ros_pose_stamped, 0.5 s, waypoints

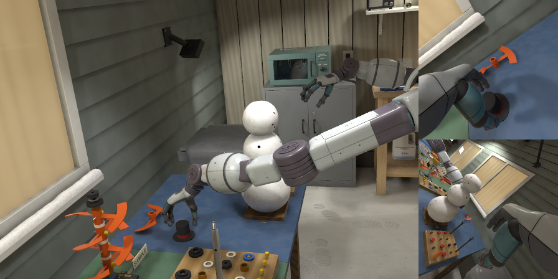R 723 -344 355, 46 32 -83, 33 80 49, 78, tips 21 9 153, 30 107 154, 6 107 154. L 925 470 42, 0 -1 -100, -94 -34 0, 82, tips 22 -7 153, 30 -109 155, 6 -109 154. Base. Camera -210 1607 914, 61 -73 -32, -79 -61 -10
right_pose: {position: {x: 0.7231, y: -0.3437, z: 0.3551}, orientation: {x: 0.223, y: 0.930, z: 0.219, w: 0.194}}
right_gripper: {position: 0.0781}
right_thumb: {thumb_x: 0.0209, thumb_y: 0.0086, thumb_z: 0.1529}
right_index: {index_x: 0.0302, index_y: 0.1072, index_z: 0.1544}
right_middle: {middle_x: 0.0058, middle_y: 0.1071, middle_z: 0.1544}
left_pose: {position: {x: 0.9253, y: 0.4704, z: 0.0416}, orientation: {x: 0.818, y: -0.575, z: 0.003, w: 0.002}}
left_gripper: {position: 0.0816}
left_thumb: {thumb_x: 0.0215, thumb_y: -0.0073, thumb_z: 0.1529}
left_index: {index_x: 0.0302, index_y: -0.1094, index_z: 0.1546}
left_middle: {middle_x: 0.0059, middle_y: -0.1093, middle_z: 0.1544}
base: {forward: 0.0000, left: 0.0000, turn_left: 0.000}

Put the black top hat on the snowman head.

right_pose: {position: {x: 0.7229, y: -0.3435, z: 0.3553}, orientation: {x: 0.223, y: 0.930, z: 0.220, w: 0.194}}
right_gripper: {position: 0.0780}
right_thumb: {thumb_x: 0.0210, thumb_y: 0.0084, thumb_z: 0.1529}
right_middle: {middle_x: 0.0059, middle_y: 0.1065, middle_z: 0.1544}
left_pose: {position: {x: 0.9251, y: 0.4695, z: 0.0153}, orientation: {x: 0.818, y: -0.575, z: 0.005, w: 0.000}}
left_gripper: {position: 0.0813}
left_thumb: {thumb_x: 0.0215, thumb_y: -0.0087, thumb_z: 0.1528}
left_index: {index_x: 0.0302, index_y: -0.1085, index_z: 0.1546}
left_middle: {middle_x: 0.0059, middle_y: -0.1084, middle_z: 0.1544}
base: {forward: -0.0002, left: 0.0000, turn_left: 0.000}
